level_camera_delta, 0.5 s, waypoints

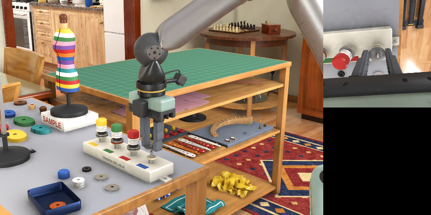R -25 386 996, 0 100 0, 69 0 -72, 31. Base. Camera 465, 0 29 96, 100 0 0

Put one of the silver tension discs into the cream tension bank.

R500513500500500500469 B500500500
